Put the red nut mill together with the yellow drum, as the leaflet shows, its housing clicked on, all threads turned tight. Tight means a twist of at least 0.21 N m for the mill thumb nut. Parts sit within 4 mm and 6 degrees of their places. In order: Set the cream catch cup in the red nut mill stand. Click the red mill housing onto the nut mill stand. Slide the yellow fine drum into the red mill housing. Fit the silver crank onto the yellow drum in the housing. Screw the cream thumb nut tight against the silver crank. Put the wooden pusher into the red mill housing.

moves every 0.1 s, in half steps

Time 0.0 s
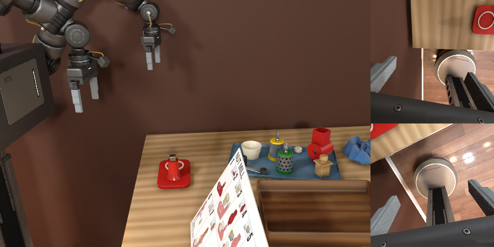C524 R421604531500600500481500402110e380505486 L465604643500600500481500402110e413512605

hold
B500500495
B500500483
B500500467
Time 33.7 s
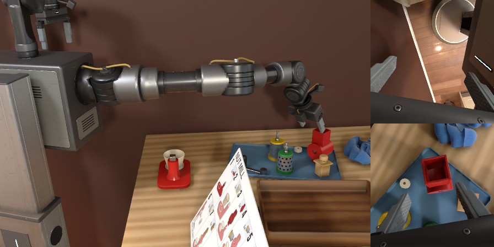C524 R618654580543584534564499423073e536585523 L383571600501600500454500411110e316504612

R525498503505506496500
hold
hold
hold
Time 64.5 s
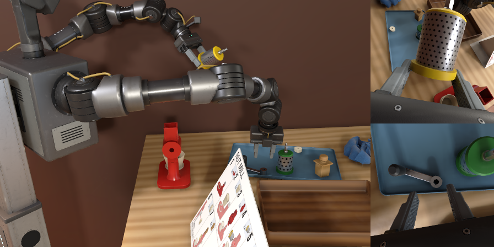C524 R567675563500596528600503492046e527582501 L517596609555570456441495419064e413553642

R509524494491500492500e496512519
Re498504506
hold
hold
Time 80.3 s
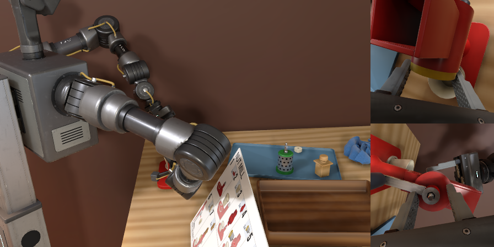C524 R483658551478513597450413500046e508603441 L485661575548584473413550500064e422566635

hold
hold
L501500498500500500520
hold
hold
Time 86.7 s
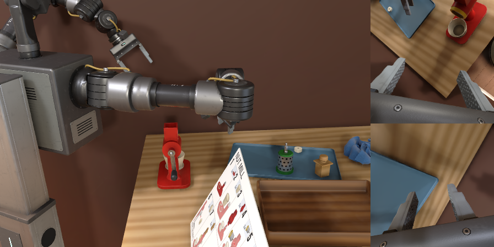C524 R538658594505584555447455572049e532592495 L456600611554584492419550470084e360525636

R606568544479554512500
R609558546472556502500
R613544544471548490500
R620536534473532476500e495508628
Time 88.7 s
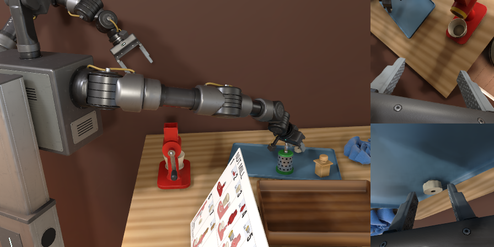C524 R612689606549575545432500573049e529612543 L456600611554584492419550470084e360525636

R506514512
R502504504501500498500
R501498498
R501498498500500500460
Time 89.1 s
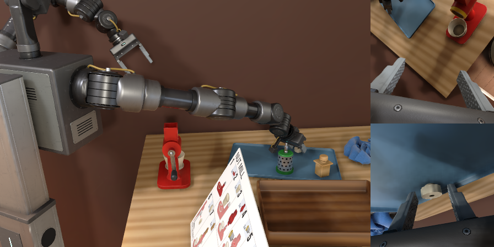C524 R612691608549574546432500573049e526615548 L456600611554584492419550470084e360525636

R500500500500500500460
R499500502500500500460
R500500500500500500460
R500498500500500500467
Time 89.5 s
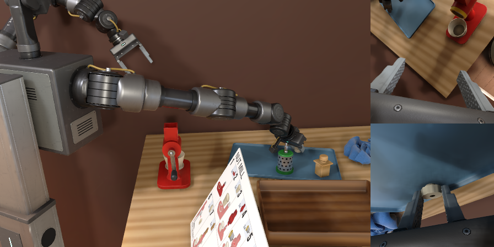C524 R613691608549574546432500573031e526615548 L456600611554584492419550470084e360525636

hold
hold
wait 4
R500498500
hold
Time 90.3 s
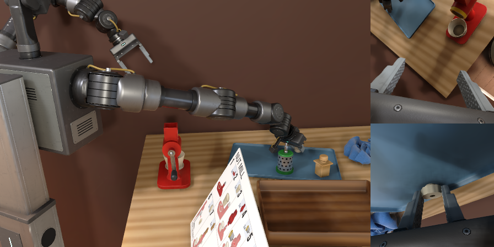C524 R613691608549574546432500573030e526615549 L456600611554584492419550470084e360525636

hold
hold
R500476500
R500450500
R499416497
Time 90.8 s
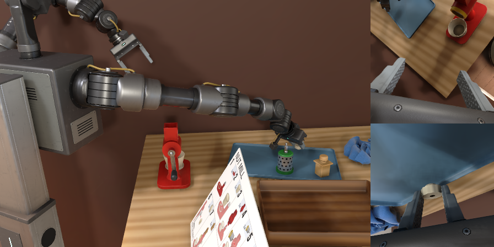C524 R613686608549574546432500573030e529611545 L456600611554584492419550470084e360525636

R498392499
R498378499
R497380501
R499408502
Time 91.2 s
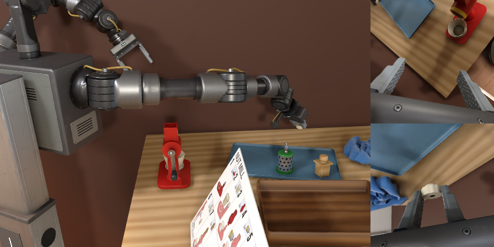C524 R613661608549574546432500573030e534595535 L456600611554584492419550470084e360525636

R500442500
R501472498
hold
hold
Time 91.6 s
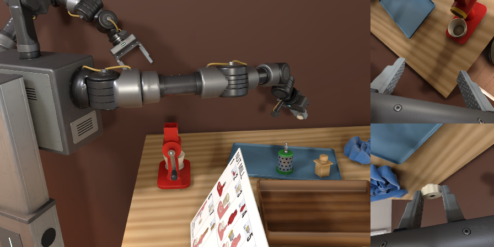C524 R613653608549574546432500573030e534590534 L456600611554584492419550470084e360525636

R499500502
R499498502
hold
R500496500e499488502 L500496500
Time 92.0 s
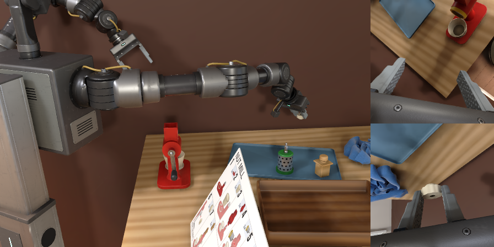C524 R613653608549574546432500573030e534590534 L456600611554584492419550470084e360525636

R500488500e499480502 L500488500
R500474500e500474500 L498476499e500476500
R498462499e501464498 L497462501e498466499
R498448499e501454498 L497448501e497456498
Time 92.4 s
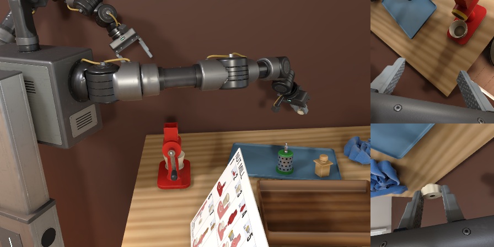C524 R613648608549574546432500573030e534584534 L456594611554584492419550470084e360520636

R498442499e501452498 L498444499e497452498
R498450499e500454500 L498452499e499456497
R500458500e500458500 L500458500e500458500
R501462503e500460500 L500462500e502460501
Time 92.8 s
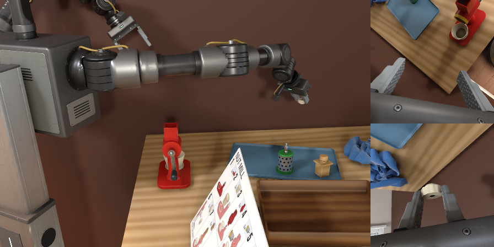C524 R613636608549574546432500573030e534574534 L456582611554584492419550470084e359510635

R500462500e500460500 L500462500e502460501
R500456500e500458500 L500458500e500458500
R498458499e500458500 L498458499e500458500
R497456501e500458500 L498456499e500458500
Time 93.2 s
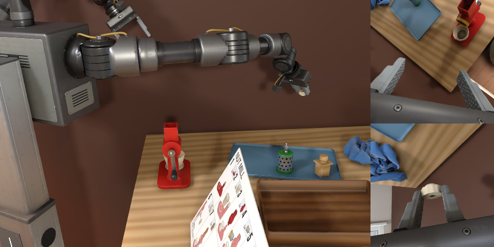C524 R613627608549574546432500573030e534565534 L456573611554584492419550470084e360501635

R499456502e500458500 L500458500e500458500
R500460500e500460500 L499460502e500460500
R500464500e500462500 L499464502e502462501
R500474500e500468500 L500476500e505468503
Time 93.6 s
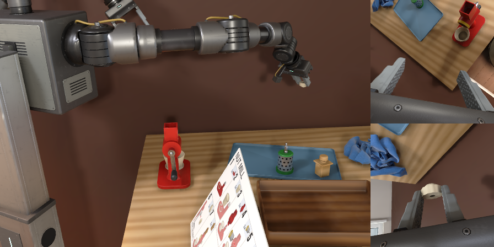C524 R613619608549574546432500573030e534556534 L456566611554584492419550470084e360492636

L500488500e503482502
hold
hold
L500498500
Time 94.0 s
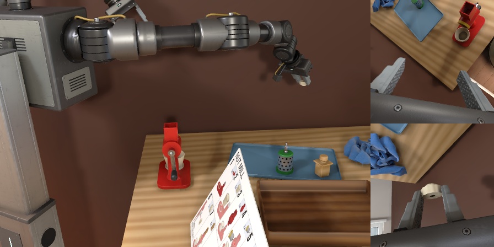C524 R613618608549574546432500573030e534554534 L456564611554584492419550470084e360490636

hold
R497498498
R491506492506506499500 L511504498501506498500
R485516483511512498500 L531512494501514496500
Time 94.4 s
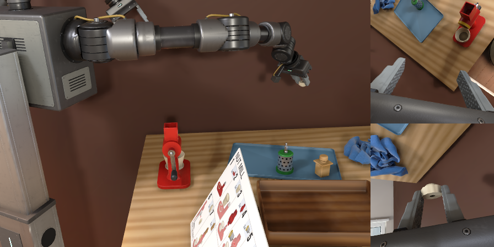C524 R611619607551573546434498575030e534555532 L458565611555583490418551473084e361490636

R471536465524520497500 L561526489504528491500
R456554448534530497500 L589540484505540486500
R444562437539534496500 L604550479505546482500e577568504
R430562440541530494500 L607558479508548478500
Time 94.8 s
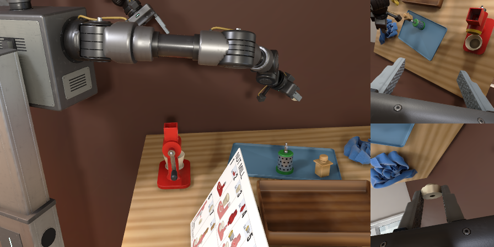C524 R601630596564559549452481585030e535561510 L477574607558578476420560500084e374502637

R416560449533520491500 L593568481512542472500
R405558459524508490500 L580582480515538467500
R398554469516498487500 L564590478519530462500
R392552474512492486500 L555602477519524458500e540602508
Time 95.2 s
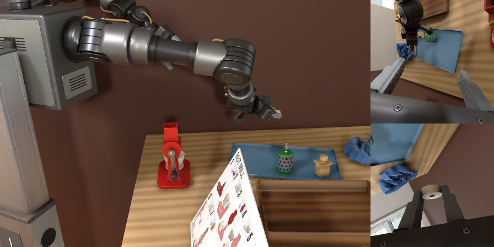C524 R583641588570546554455470584030e532567499 L493590602566568468437573525084e388521638

R390550473512488486500 L545608473517520454500e528628519
R393546468512488489500 L536610472516518455500e512662528
R396540457516490494500e495534507 L517612468507512461500e496680527
R397532449520494499500e483562503 L497612469497508469500e485668514
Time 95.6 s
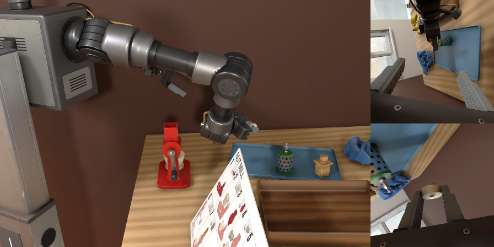C524 R558652579568536564447464577030e530576500 L501617595581546463469586539084e392553642

R401524436525496503500e473572479 L473608465486504478500e475648505
R404520424526496508500e465570456 L454604461477500484500e457648502
R422510434525496510500e464552446 L450584463477496491500e451626500
R439506444520498509500e463542438 L452566474481496496500e457592499
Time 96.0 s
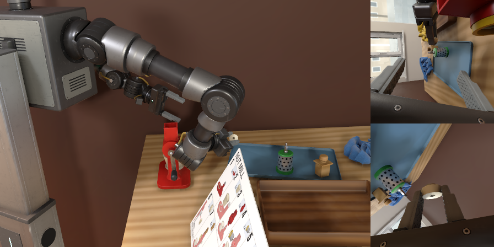C524 R540655566565529570448449569030e524589491 L493636588584533458477593527084e384583642

R451504452519498508500e460532434 L459550482482496498500e465562498
R451506452518498510500e456528431 L458550483481496499500
R445506445519498511500e451524427 L450550480479494502500
R440504439521498512500e445524428 L444552479481492504500
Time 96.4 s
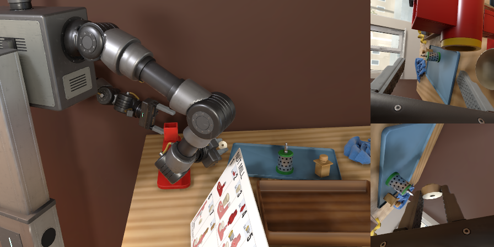C524 R528656553561524575453434559030e515595476 L482648584586527457476596511084e376597642

R430504435524500514500e436526424 L446548480481494504500
R420506433531502519500e421530421 L457536485484496501500
R407506438539504524500e401538422 L472524491490496500500
R396506457546508532500e377550425 L487512494494498501500
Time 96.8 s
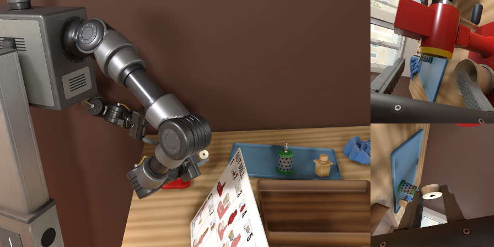C524 R509657540560514579467415541030e498601460 L474656581587523457474597500084e368606640

R388506476553512536500e352558432
R388504493555514540500e338562449
R402502505550514537500e349550469
R429502507535510527500e384532486
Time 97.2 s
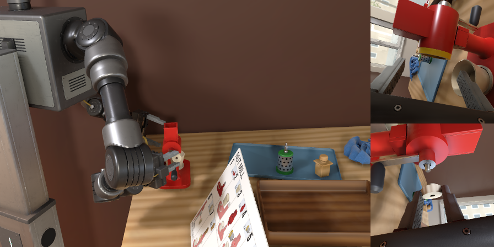C524 R487658539567502574495400506030e464613449 L473655581587523457474597500084e368607640

R461502504521506515500e427514493
R484502501510502507500e468506497
R497502501e494500498
hold
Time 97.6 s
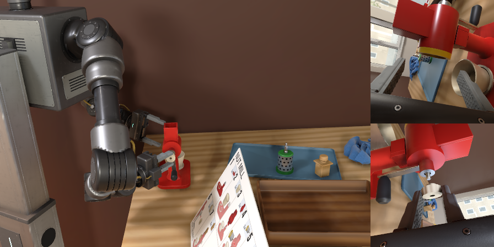C524 R484658539568500574500400500030e455615448 L474656581587524457474597500084e368607640

hold
L512504494
L527510485
L541514480
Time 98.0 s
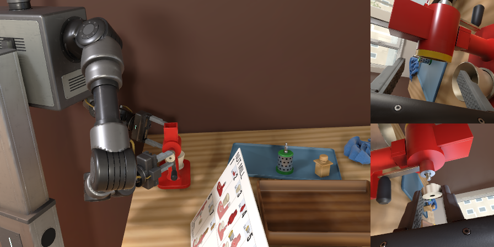C524 R483658539568500573500400500030e455615448 L478657579587523457474597500084e370608638

L546514478
L541512480
L529508486
L515504493
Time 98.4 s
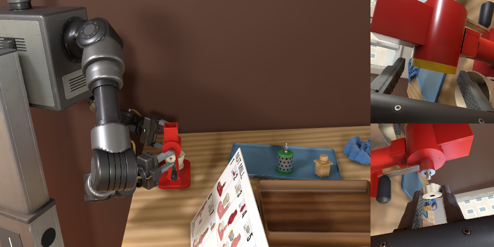C524 R484658539568500573500400500030e455615448 L485659575587523457474597500084e376610630

hold
hold
L500498500500498500460
L500498500500498500460
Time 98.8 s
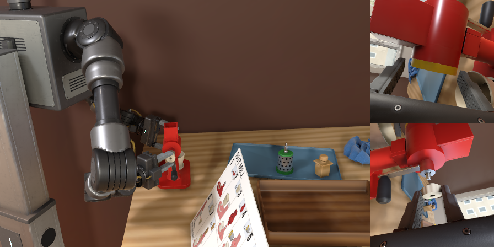C524 R484658539568500574500400500030e455615448 L486659575588523458474597500084e377610629

L498500499500500500460
L499500502
hold
hold
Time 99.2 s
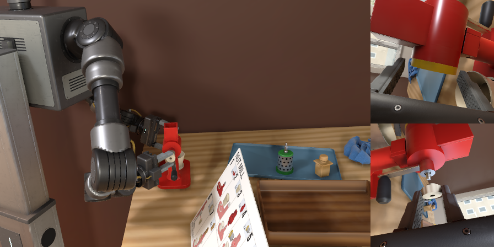C524 R484658539568500574500400500030e455615448 L486659575588523458474597500084e377610629

hold
L500500500500500500460
L498500499500500500460
L498500499500500500490
L500500500500500500490
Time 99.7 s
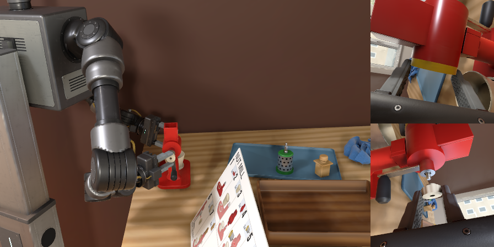C524 R484658539568500574500400500030e455615448 L486659575588523458474597500064e377611629

L500500500500500500490
hold
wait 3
R499502512498498499500
R501504523
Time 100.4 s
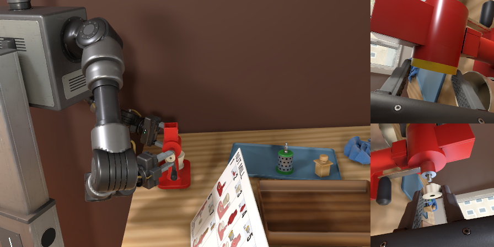C524 R484659541567500574499400500030e455616448 L486659575588523458474597500064e377611629

R502502526499498497500
R501500520
R498500511
hold
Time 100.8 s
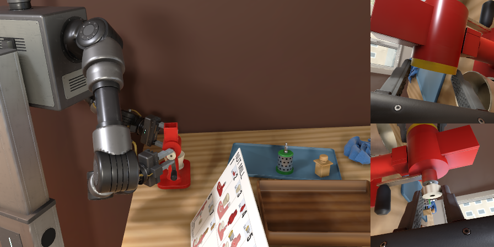C524 R484659544567499574498400500030e455618450 L486659575588523458474597500064e377611629

hold
R499500504
R498502506499500509500
R501502506499500548500
R501504503498500591500
